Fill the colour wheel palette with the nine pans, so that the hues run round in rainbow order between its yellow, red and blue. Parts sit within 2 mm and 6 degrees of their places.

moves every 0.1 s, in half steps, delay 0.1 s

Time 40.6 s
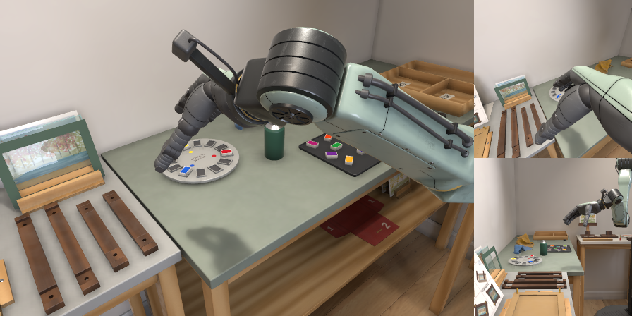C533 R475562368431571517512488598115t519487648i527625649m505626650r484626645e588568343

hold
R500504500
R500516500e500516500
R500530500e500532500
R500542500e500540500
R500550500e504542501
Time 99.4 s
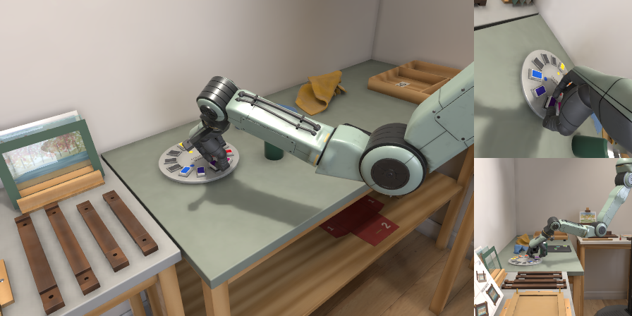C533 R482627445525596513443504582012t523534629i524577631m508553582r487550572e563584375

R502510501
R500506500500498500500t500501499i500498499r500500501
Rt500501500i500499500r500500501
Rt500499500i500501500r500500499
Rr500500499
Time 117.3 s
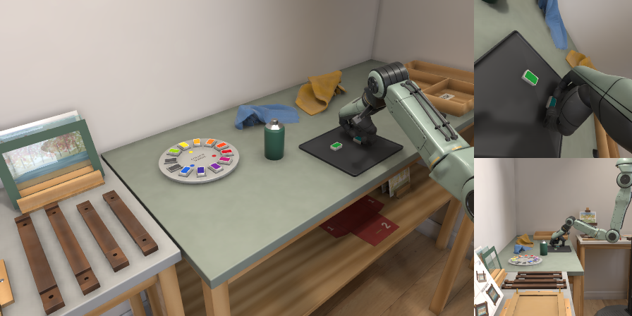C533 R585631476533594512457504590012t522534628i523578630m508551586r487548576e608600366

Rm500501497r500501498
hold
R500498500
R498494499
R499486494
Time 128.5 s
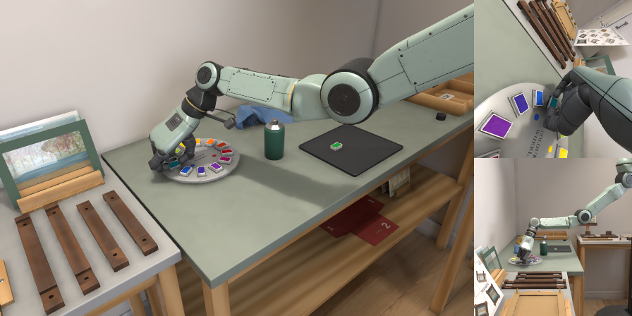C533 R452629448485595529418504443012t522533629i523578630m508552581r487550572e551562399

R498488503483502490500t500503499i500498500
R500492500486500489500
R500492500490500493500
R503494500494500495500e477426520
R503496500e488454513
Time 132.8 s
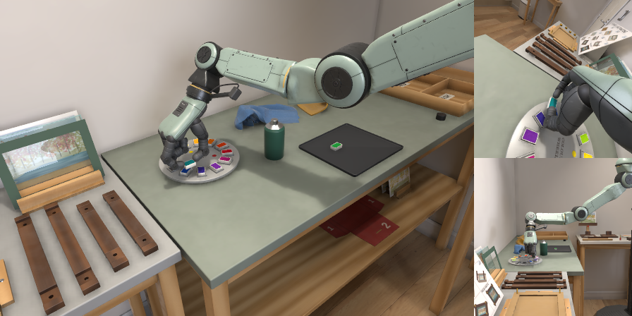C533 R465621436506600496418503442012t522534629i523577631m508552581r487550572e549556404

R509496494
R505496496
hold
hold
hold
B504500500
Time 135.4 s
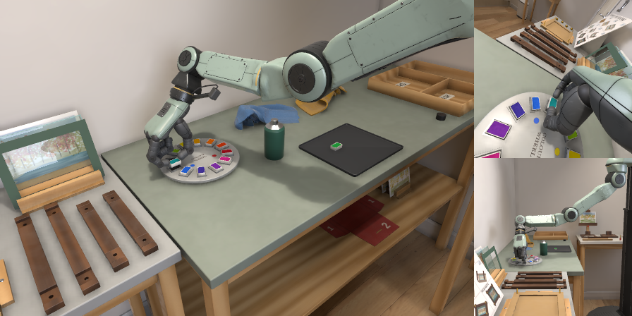C533 R454626446508599494418503443012t522534629i523577631m508552581r487550572e536558416

hold
R500502500
hold
hold
hold
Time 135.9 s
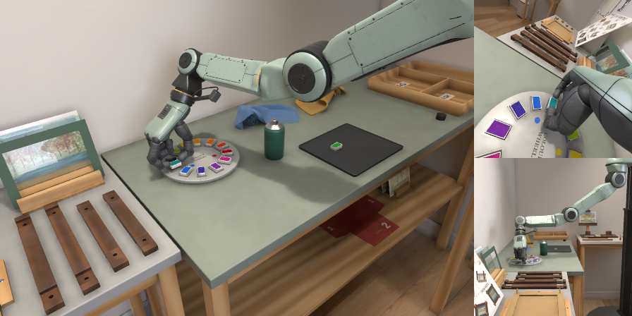C533 R454627446508600494418503443012t522534629i523577631m508552581r487550572e536558416

R498502503
R499506504
R499508504
R499508502
R500506500
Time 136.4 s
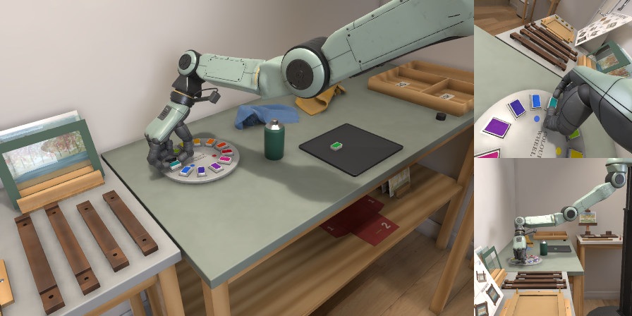C533 R453628447508599494418503443012t522534629i523577631m508552581r487550572e535556417

R500504500
Rt500501500i500499500
Rt500499500i500501500
R500498500
Rt500498500i500502500
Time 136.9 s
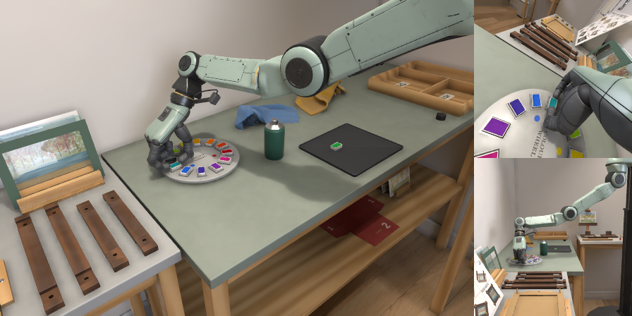C533 R453629447508600494418503443012t522533629i523578631m508552581r487550572e535556417

Rt500497500i499504500m500500503r500499503
Rt500498500m500500506r500499505
Ri500502500m500500506r500499506
R500490500m500500505r500500505e500490500
R500474500e500474500
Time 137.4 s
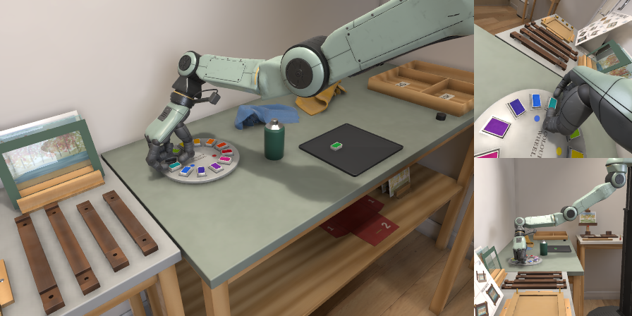C533 R453628447508600494418503443017t522531629i523582631m508552588r487548578e535555417

R500458500e500464500
R500450500e501464498
R500452500e501466498
R501462498e501464498
R501464498e500460500
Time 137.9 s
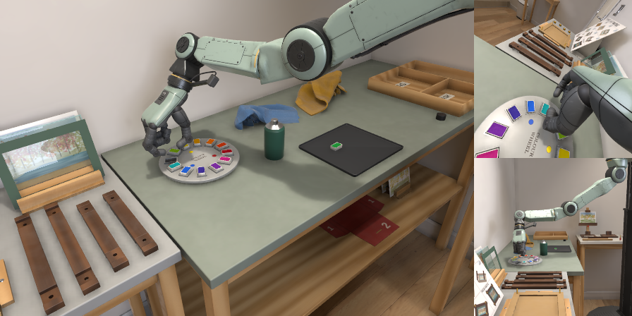C533 R453616447508600494418503443017t522531629i523582631m508552589r487549579e535546417

R500462500e500458500
R500470500e499456502
Re499470502
hold
hold
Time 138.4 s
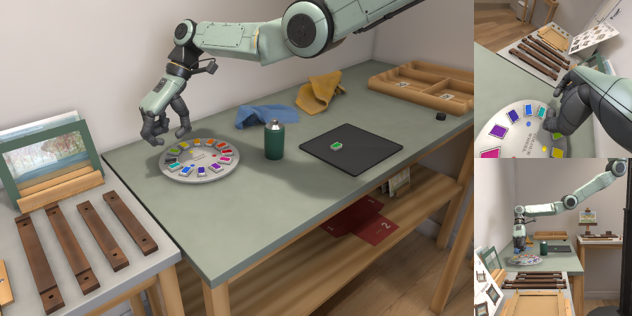C533 R453610447508600494418503443017t522531629i523582631m508552589r487549579e535537417

hold
hold
R500496500
R500492500
R502486497
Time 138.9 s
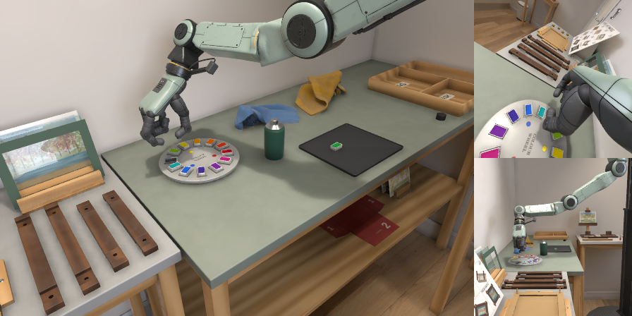C533 R453609447508600494418503443017t522531629i523582631m508552589r487549579e535537417

R506480492
R516474485
R526470482502500501500
R534472481
R543476482502502501500
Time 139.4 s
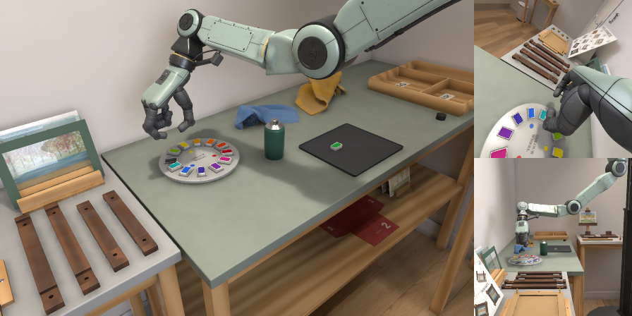C533 R457603444507600495418503443017t522531629i523582631m508552589r487549579e539546413

R555482483503502502500
R562484484506500502500
R572484487506500502500
R586488492505500504500
R598492496506502505500
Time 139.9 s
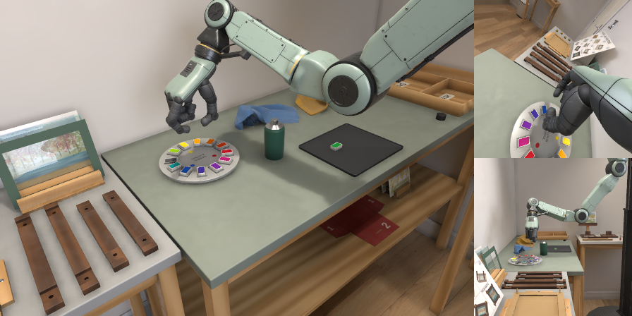C533 R474598440504600501417503444017t522531629i523582631m508552589r487549579e552561405

R606496502508502503500
R609498504508500503500
R608502508509500504500
R608506513509502504500
R606510514508502503500
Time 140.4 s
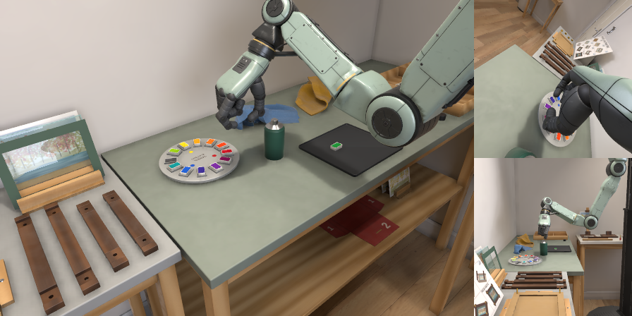C533 R505597442497599510416503446017t522531629i523582631m508552589r487549579e576575393

R606514519508500503500
R605516523509500504500
R605520526509502504500
R603524529509502502500
R599528531509502502500
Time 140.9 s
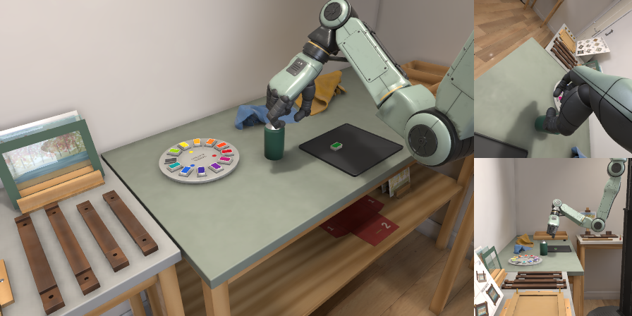C533 R534602448492598519415503447017t522531629i523582631m508552589r487549579e590579385

R597532537509502504500
R593540542509502504500
R588546546510502503500
R577554547510500503500
R566560549510500503500
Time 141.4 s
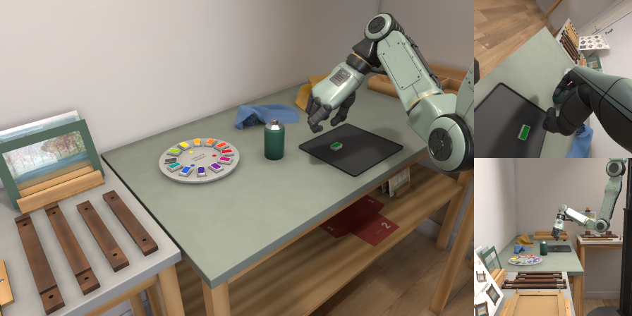C533 R556611458488596526414503448017t522531629i523582631m508552589r487549579e596580382

R550562547509502502500
R530558537
R514546525
R503530512
R501516506
